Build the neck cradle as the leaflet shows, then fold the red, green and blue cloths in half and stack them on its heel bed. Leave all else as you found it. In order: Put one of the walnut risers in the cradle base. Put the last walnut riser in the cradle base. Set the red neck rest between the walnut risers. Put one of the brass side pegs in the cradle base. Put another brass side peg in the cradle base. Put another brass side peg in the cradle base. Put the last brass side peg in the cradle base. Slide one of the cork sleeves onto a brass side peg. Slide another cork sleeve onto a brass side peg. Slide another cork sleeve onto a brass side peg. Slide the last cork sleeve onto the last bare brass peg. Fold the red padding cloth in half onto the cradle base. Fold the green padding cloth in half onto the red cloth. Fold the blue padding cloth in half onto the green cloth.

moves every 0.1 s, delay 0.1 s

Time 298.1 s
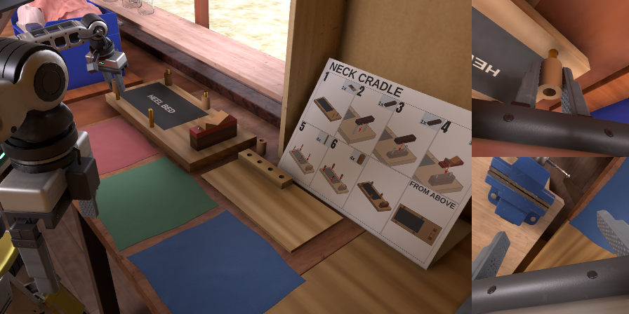C534 R452593338500600500507500600110e420551275 L406642554510597524408501538025e347596494

L500505500
L500505500
L500506500
L500506500
L500506500
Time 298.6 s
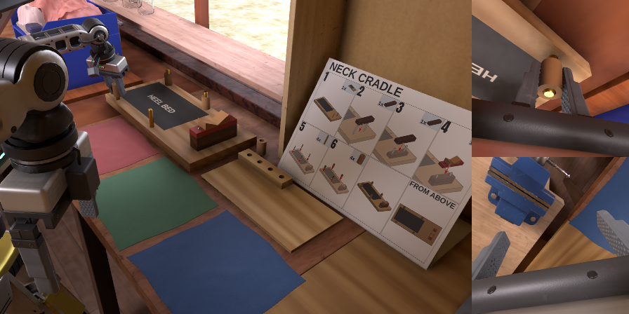C534 R452593338500600500507500600110e420551275 L406645554510597524408501538025e346597494

L500506500e501506500
L500505500
L500503500
hold
hold
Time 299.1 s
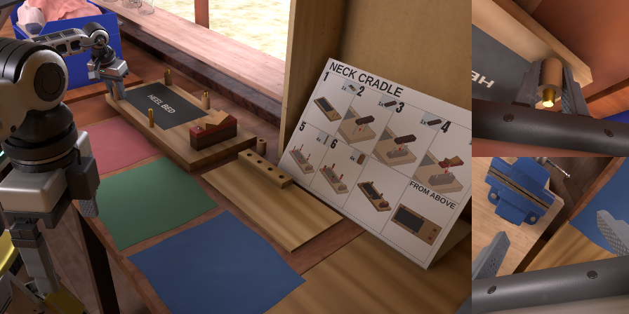C534 R452593338500600500507500600110e420550275 L406647554510597524408501538025e346598494

L500500500500500500511
hold
hold
hold
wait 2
L500493500
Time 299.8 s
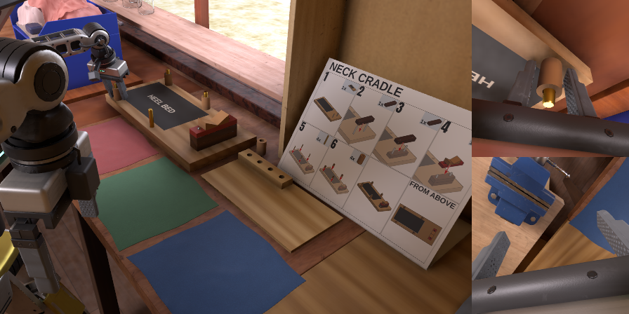C534 R452593338500600500507500600110e420550275 L406648554510597524407501538036e346598494

L500486500
L500477500
L501471500
L504467498e504491504
L508467494500501500500e505492505
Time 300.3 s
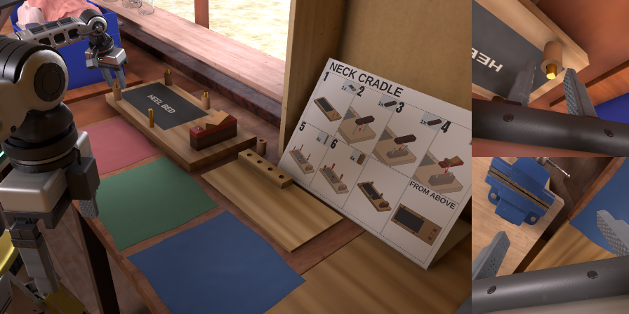C534 R451593338500600500507500600110e420550275 L407635554510597524408501538036e347594495

L518477487501503500500e507494506
L528488481501504500500e508497507
L533495479501504499500e510498508
L533498478501504499500e510499508
L533498477502504499500e514499510
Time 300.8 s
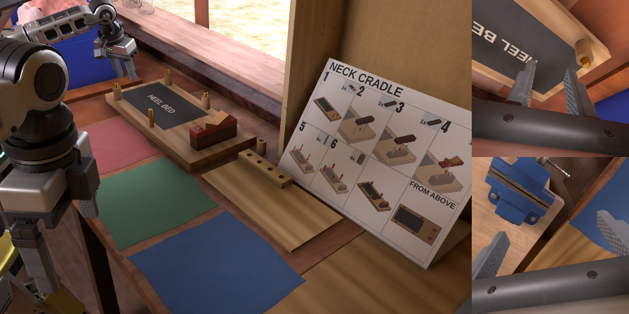C534 R452593338500600500507500600110e420550275 L421628544513596525410500544036e352592498

L533498477501504499500
L533498478501504499500
L534498478501504499500
L534497478501504499500
L533497478501504499500e523500512
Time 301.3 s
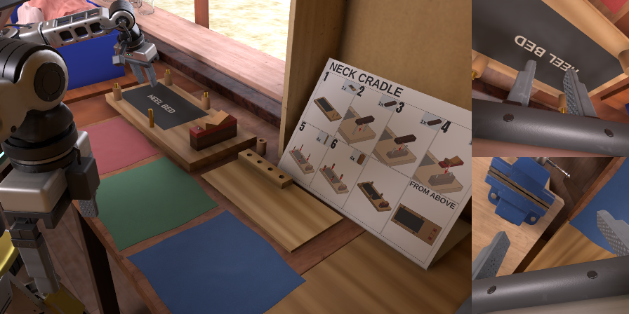C534 R452593338500600500507500600110e420550275 L437627533515595526413500550036e359591503

L533498478501504500500e525501512
L533498477501504500500e528501512
L533497477501504499500
L533497478501504499500
L533498478502504499500
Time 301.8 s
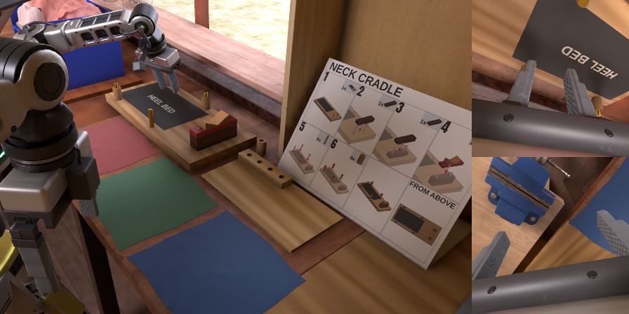C534 R451593338500600500507500600110e420550275 L456625520519594527418500557036e376590510

L534499477502504499500
L533499476501504499500
L532499477501503499500
L532499477501503499500
L532500476501503498500
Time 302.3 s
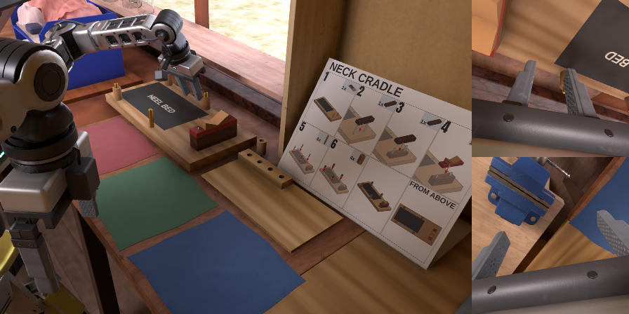C534 R452593338500600500507500600110e420550275 L472624508521594528421500561036e391590512

L532500476502503498500
L532500476502504499500
L533500476501504499500
L532500476501503498500
L532501476501503498500
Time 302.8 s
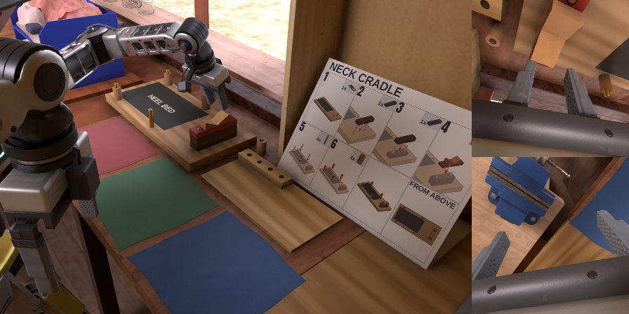C534 R452593338500600500507500600110e420550275 L490624495525592529425500566036e411591511

L532503478501503499500e534501489
L531512483501503499500e529501490
L530521490e523504490
L528527495e519507491
L526530498500501500500
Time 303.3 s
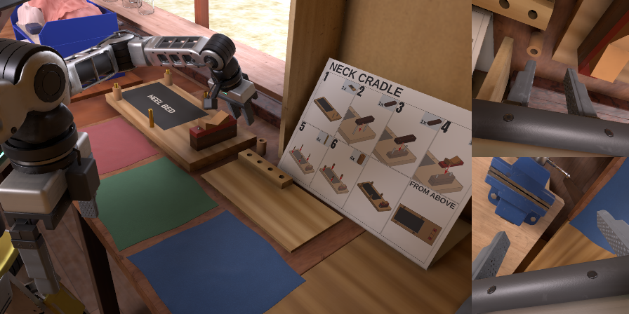C534 R452593338500600500507500600110e420550275 L506631486528591529428500569036e428593505

L522532502
L518533506
L514532509500501499500
L510529509
L507523508
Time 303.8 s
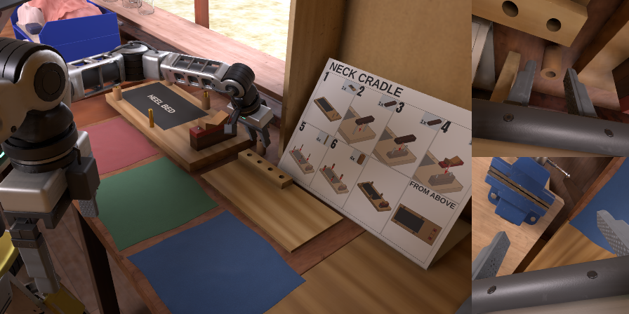C534 R452593338500600500507500600110e420550275 L517648488528591529429500570036e435598501

L504516505
L502509502
hold
hold
hold
L500500500500500500464
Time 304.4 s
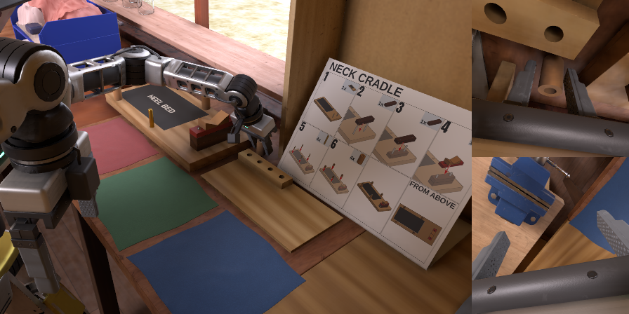C534 R452593338500600500507500600110e420550275 L518654490529591529429500570036e435600500

hold
hold
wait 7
L500499500
hold
L500498500
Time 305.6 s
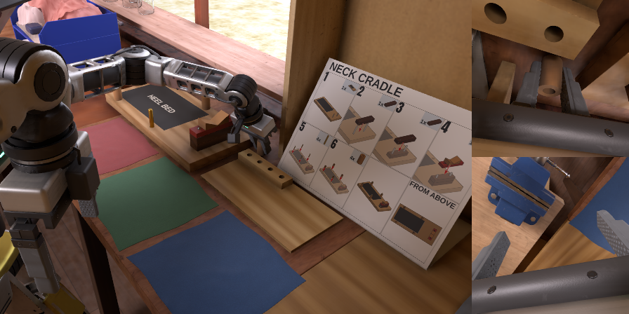C534 R452593338500600500507500600110e420550275 L518654490529591529429500570024e435600500

L499498500
L499497500
L500497500
L500496499
L499495499
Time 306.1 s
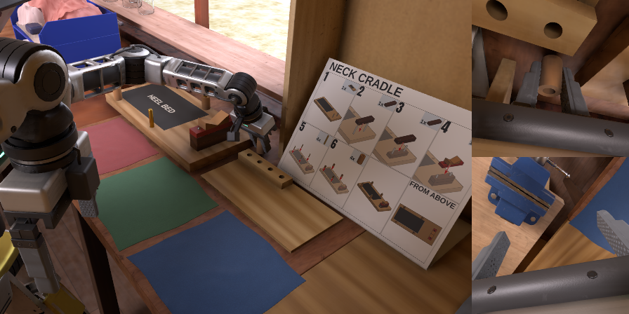C534 R452593338500600500507500600110e420550275 L518652490529591529429500570024e435600500

L499495499
L499495499
L500494499
L499493499
L499492499
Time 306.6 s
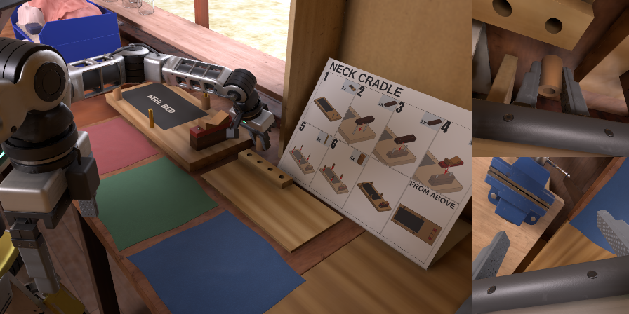C534 R452593338500600500507500600110e420550275 L518650490529591529429500570024e435599501

L498491498500499500500
L495484496
L493478495
L491478495
L491482495500500501500
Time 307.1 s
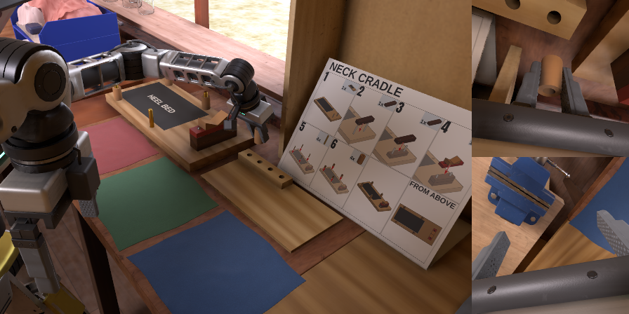C534 R452593338500600500507500600110e420550275 L515641488529591529428500570024e434596502

L491484495
L491484495
L491484495
L491484495
L490485495
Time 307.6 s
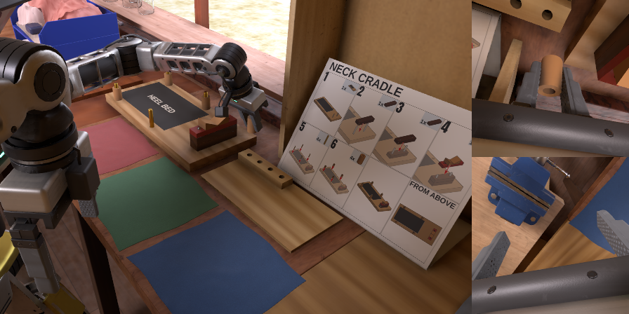C534 R452593338500600500507500600110e420550275 L511633485528591529428500570024e432594502

L490484495
L489485495
L488487497
L486489499
L483492501
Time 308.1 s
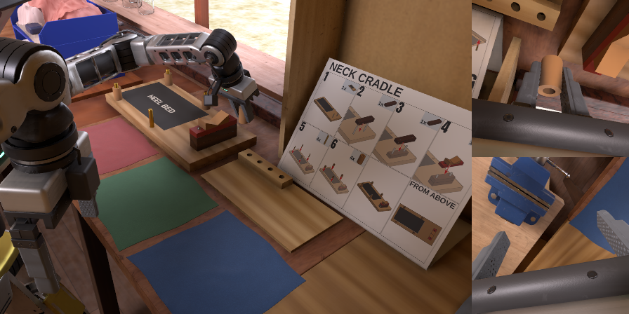C534 R452593338500600500507500600110e420550275 L505625483528591529428500570024e430592504

L482495503500499500500
L482497504
L484499504
L486500504
L490500503
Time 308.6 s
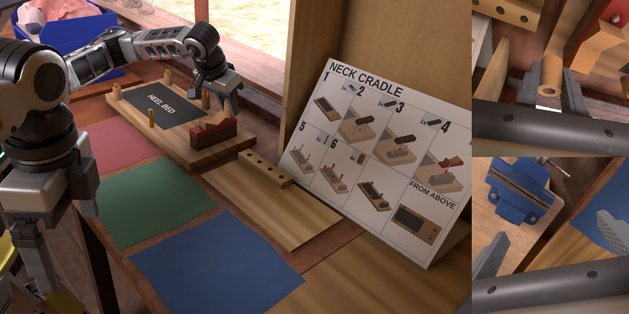C534 R452593338500600500507500600110e420550275 L495622485528591530428500569024e421592508

L494500502
L497500501
hold
hold
hold
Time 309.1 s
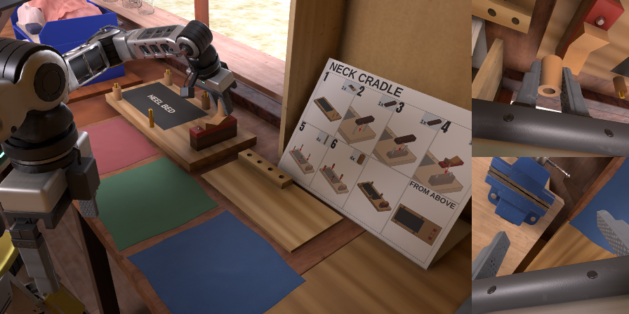C534 R452593338500600500507500600110e420550275 L492622485528591529428500569024e420592508

L499500500
L498500501500499500500
L496500502
L494500502
L492500502
L490500502
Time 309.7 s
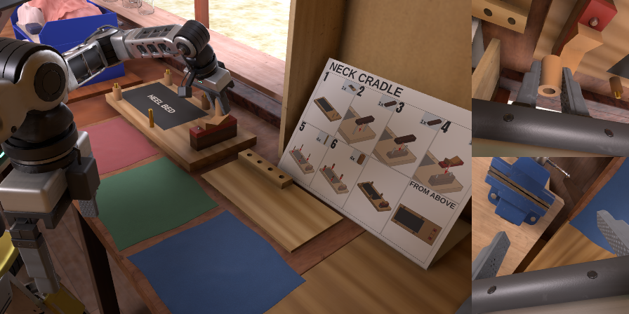C534 R452593338500600500507500600110e420550275 L490622486528591530427500568024e417591509

L487499504
L484499505
L482499505500499500500
L481499505
L481499505
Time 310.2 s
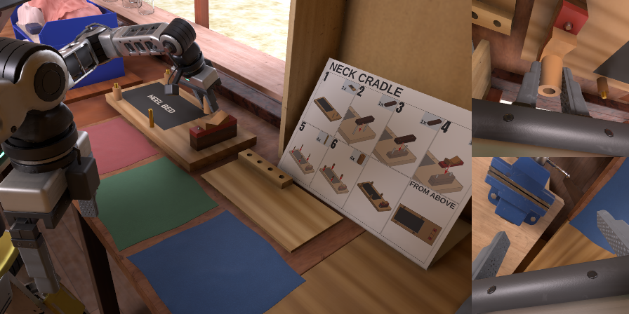C534 R452593338500600500507500600110e420550275 L482622488528591530427500568024e411591511

L482500505
L482500506500499501500
L482500506
L482501507
L482502508
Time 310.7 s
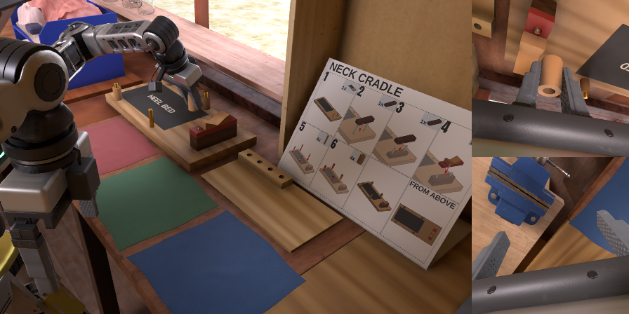C534 R452593338500600500507500600110e420550275 L473622491527591530426499567024e400590512

L483503509500499500500
L484504509e478502500
L484504509
L484504510500499500500
L483504510
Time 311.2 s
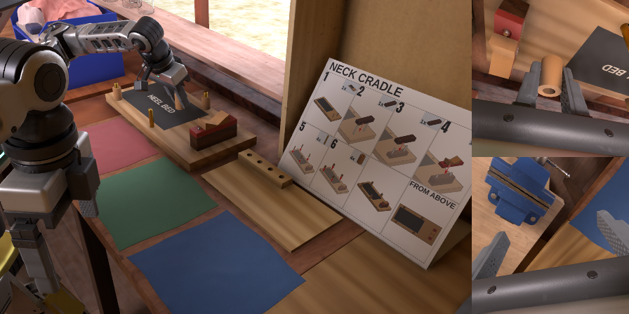C534 R452593338500600500507500600110e420550275 L464623496527591531425500567024e388590512

L484504509
L484505509500499500500
L484505510
L484504510
L484504510
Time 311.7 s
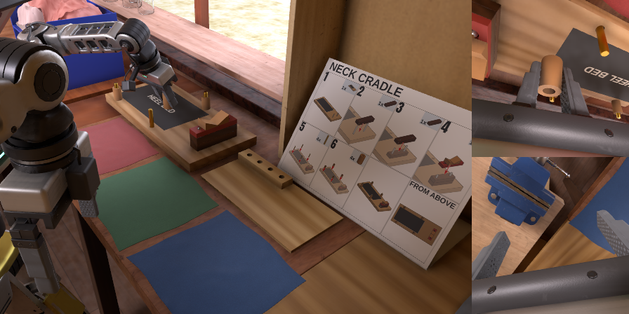C534 R452593338500600500507500600110e420550275 L455626502526591531424500565024e375590510

L484504510500499500500e479505493
L484505510
L484505510
L485505510
L486504510
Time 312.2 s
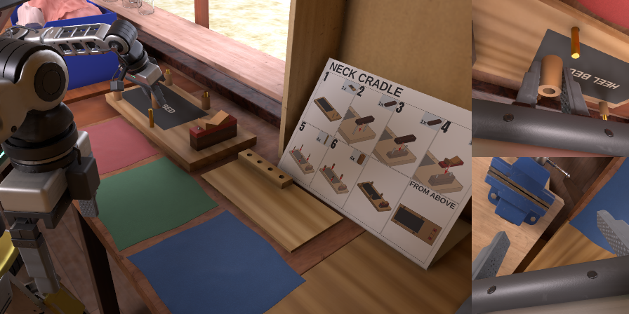C534 R452593338500600500507500600110e420550275 L446628507526591531424500565024e364591505

L488504509
L490503507
L493502505
hold
hold
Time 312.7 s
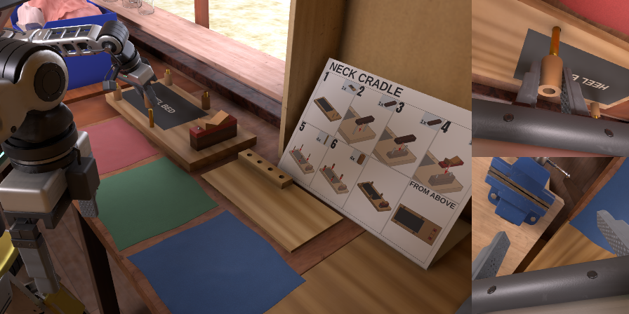C534 R452593338500600500507500600110e420550275 L441630511526591531424500565024e356591501

L500500500
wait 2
L500501500
L500503501
L500505501
L500505501
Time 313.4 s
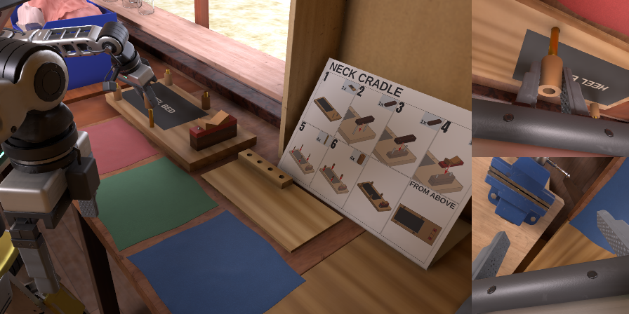C534 R452593338500600500507500600110e420550275 L441631511526591531424500565024e356591501

L501505500
L501506500
L500506500
L499506500
L500506500
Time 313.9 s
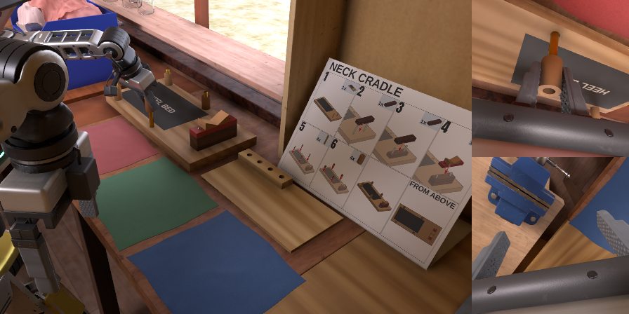C534 R452593338500600500507500600110e420550275 L441634511526591531424500565024e355591501

L500505500
L500505500
L500506500e500504501
L500506500
L500506500
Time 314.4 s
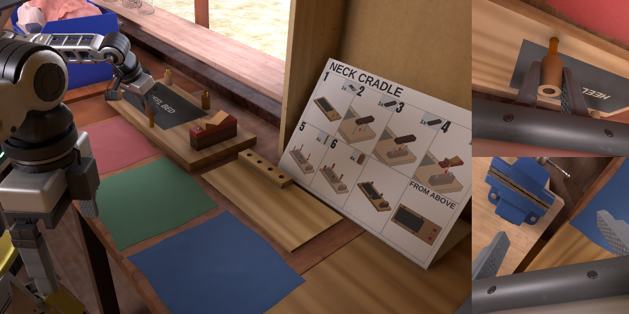C534 R452593338500600500507500600110e420550275 L441637511526591531424500565024e355592501

L500506500
L500506500
L500506500
L500505500
L500505500
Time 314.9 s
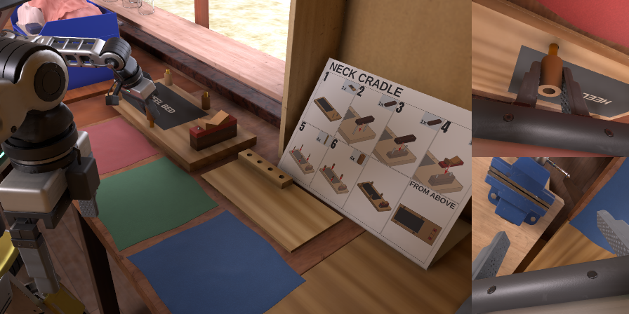C534 R452593338500600500507500600110e420550275 L441641511526591531424500565024e355592501

L500506500
L500506500
L500506500
L500506500
L500506500
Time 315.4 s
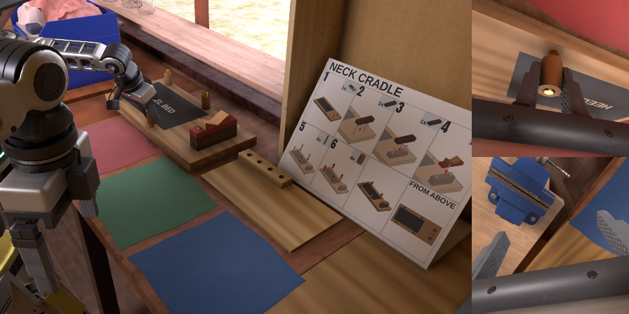C534 R452593338500600500507500600110e420550275 L441644511526591531424500565024e355592501

L500505500
L500505500
L500505500
L500504500
L500502500
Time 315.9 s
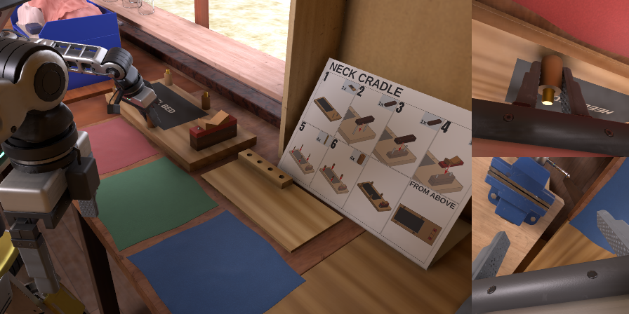C534 R452593338500600500507500600110e420550275 L441646511526591531424500565024e355591501

hold
L500501500
hold
L500501500500500500518
hold
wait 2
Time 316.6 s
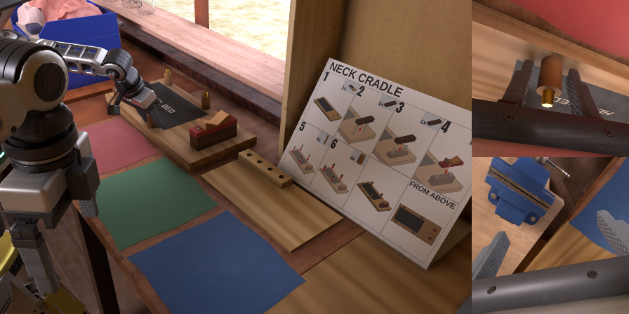C534 R452593338500600500507500600110e420550275 L441647511526591531424500565042e355591501

L499495499
L498489498e498503499
L498483497e498504499
L497478497
L496474497
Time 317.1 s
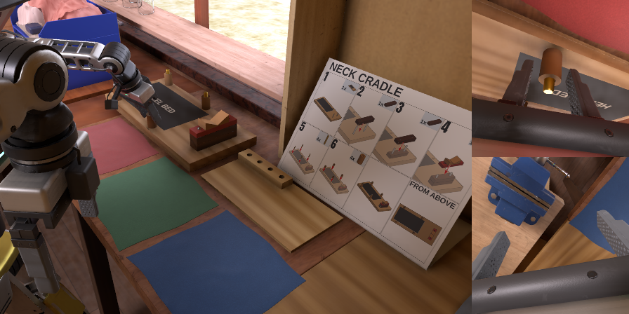C534 R452593338500600500507500600110e420550275 L440640510526591531424500565042e354592500

L494473497499499500500
L493479497497495501500
L492486499495490502503
L492490500494487503500e505499504
L491491501493486503500e506501504
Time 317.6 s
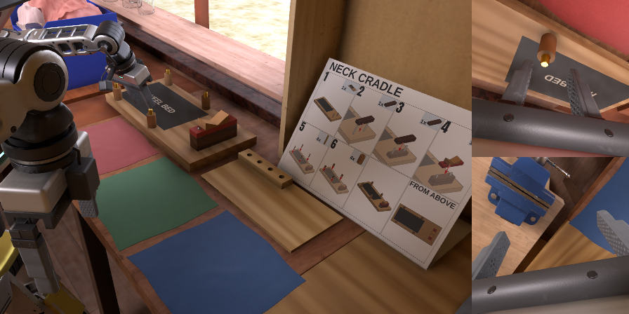C534 R452593338500600500507500600110e420550275 L437630509522593529418501557045e354591500

L490492500493486503500
L490492501493487503500
L490493501493487503500
L490492500493486503503e501493501
L490492500493486503500e499486499
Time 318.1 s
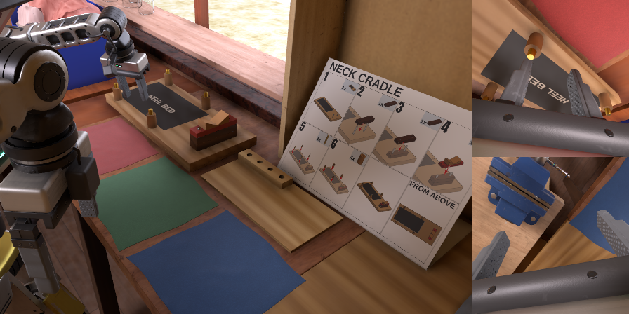C534 R452593338500600500507500600110e420550275 L431626510510597520406503534045e356590501

L490492500493487503500e497481497
L490493500494488502500e498485496
L492493500495489502500e498488497
L494495500496491502500e498491498
L496496501497494501503e499496499
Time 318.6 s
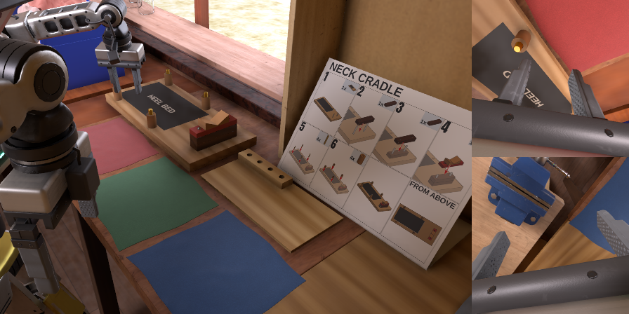C534 R451593338500600500507500600110e420550275 L427622510502599511401501511048e355583500

L497498501498497501500
L499499500
hold
hold
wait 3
L501500500 B500500501
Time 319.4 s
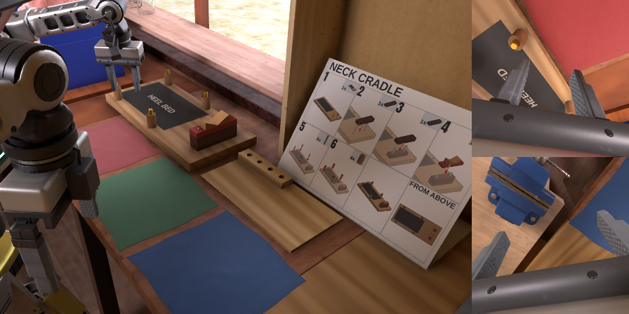C534 R452593338500600500507500600110e420550275 L426621510500600508400500507051e355581500

hold
R501500501 L501500500 B500500503
L501500499 B500500504
R501500501500499500500 L502500499 B500500504
R500500501 L503500499500501500500 B500500505
R500500501 L504500499 B500500506
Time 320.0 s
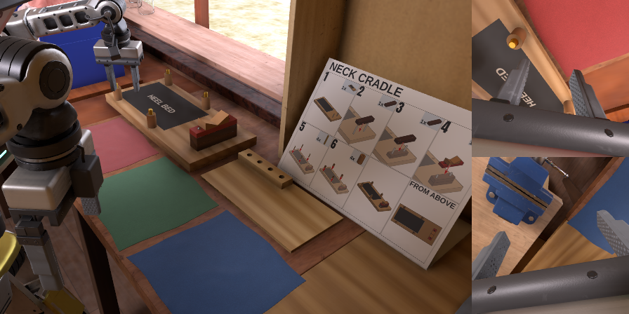C534 R452593339500600500505500600110e422550275 L425621510500600508400500506051e355581500

R501500502 L504500498500501500500 B500500507
L506500498500502500500 B500500508
L507500498 B500500509
R500500501500499500500 L507500498500501500500 B500500509
L507500497500502500500 B500500510
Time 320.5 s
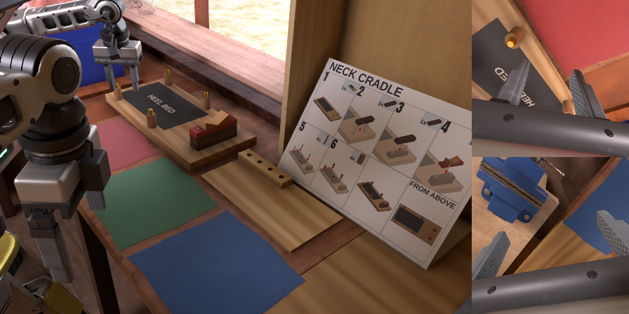C534 R454593342500600500502500600110e426550277 L424621510500600508400500506051e354581501

R501500501 L508500497 B500500511
R501500501 L509500497500502500500 B500500512
L510500497500502499500 B500500512
R500500501 L510500496500502499500 B500500513
R500500501 L510500496500503500500 B500500514
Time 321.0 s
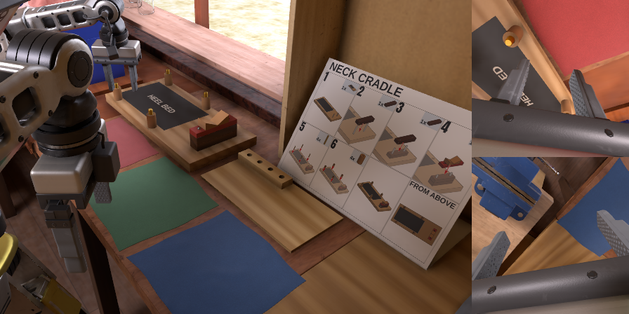C534 R456593346500600500497500600110e430550279 L424621511500600508400500505051e353581502

R501500501500499500500 L511500496500503500500 B500500515
R501500501 L512500496500503500500 B500500516
R500500501 L513500496500503500500 B500500516
R500500501 L514500495500503500500 B500500517
L515500495500503500500 B500500517
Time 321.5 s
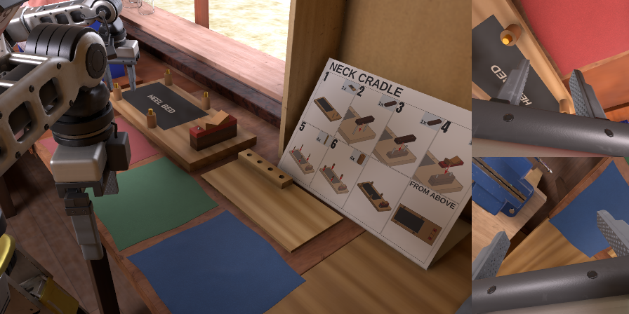C534 R458593351500600500491500600110e436550283 L422621511500600508400500505051e352581504

R501500501 L515500495500503500500 B500500518
L515500495500503500500 B500500519
R500500501500499500500 L516500495500504500500 B500500520
R500500501 L517500494500504500500 B500500520
L517501494500504500500 B500500520
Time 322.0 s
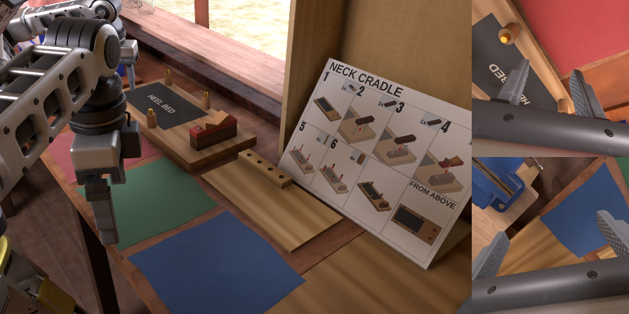C534 R460593357500600500483500599110e443550288 L422621511500600508400500504051e351582506

L518500494500504500500 B500500521
R500500501 L518500494500504500500 B500500521
L518500494500504500500 B500500522
L519500493500504500500 B500500522
R500500501 L520500493500504500500 B500500523
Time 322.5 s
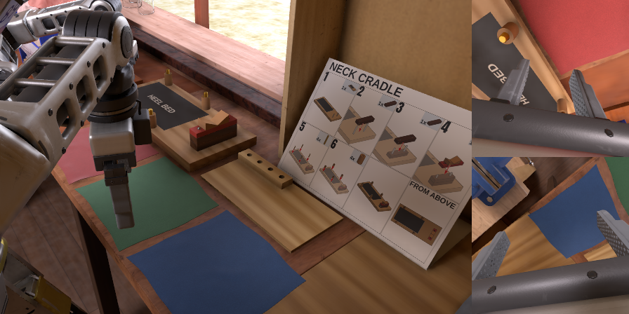C534 R462593364500600500475500597110e451550293 L421621511500600508400499504051e352585509

L520500493500505499500 B500500523
R500500501500499500500 L520500493500505499500 B500500524
L520500493500505500500 B500500524
L521501493500504500500 B500500524
L521501493500504500500 B500500524
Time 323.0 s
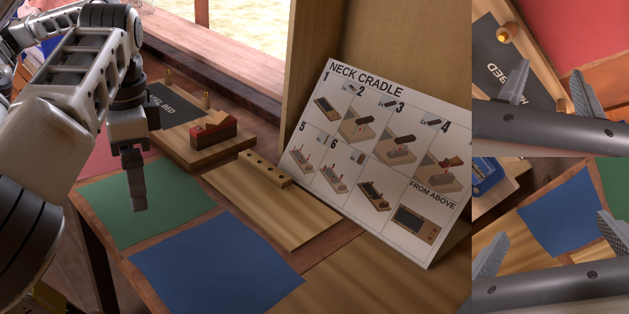C534 R463592372500600500465500594110e460550302 L421621511500600508400500504051e353590512

L521500493500505500500 B500500525
L522499493500505500500 B500500525
R500500501 L522500493500505500500 B500500525
L522500492500505500500e525505505 B500500525
L522500492500505500500e524504504 B500500526
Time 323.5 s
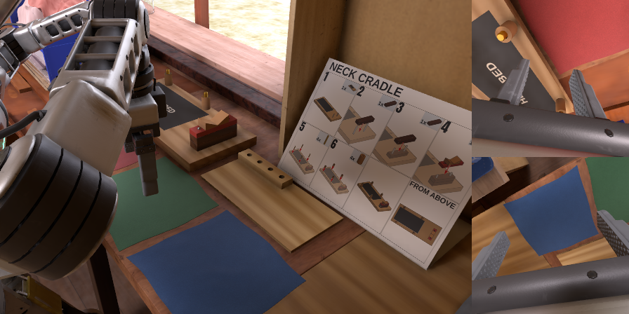C534 R464592379500600500457500590110e466549308 L421621512500600508400500503051e354594512

L523500493500505500500e523502504 B500500526
L523501492500505500500e524502503 B500500526
L523500492500505499500e522501503 B500500525
L523500492500505499500 B500500525
R500500500 L523500492500505500500 B500500526
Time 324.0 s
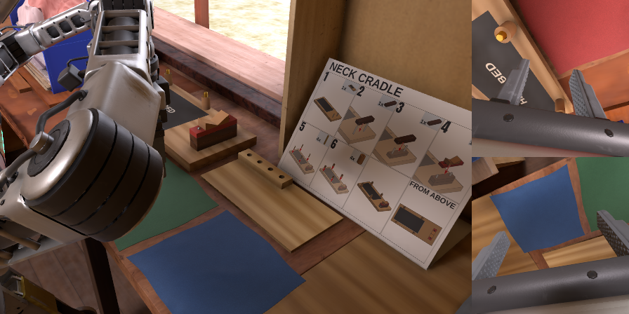C534 R464593389500600500448500585110e474550319 L420621512500600508400500503051e354595512

L523500492500506500500 B500500526
L522500493500505500500 B500500525
L522500493500505500500 B500500525
L523500492500505500500 B500500525
L523500492500505500500 B500500525
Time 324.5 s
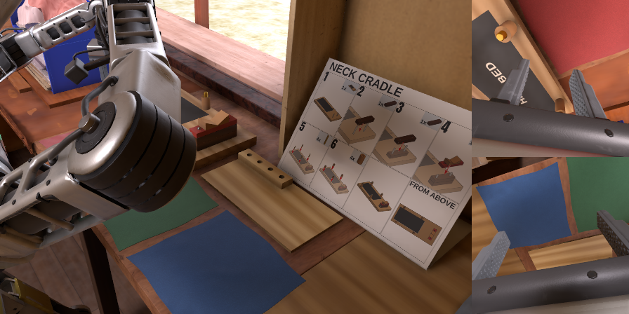C534 R463593396500600500441500581110e479549327 L420621512500600508400500503051e355596511

L522500493501505500500 B500500525
L522500493501505500500 B500500525
L522500492500505499500 B500500525
L522500492500505499500 B500500524
R500500499 L522500493500505500500 B500500524
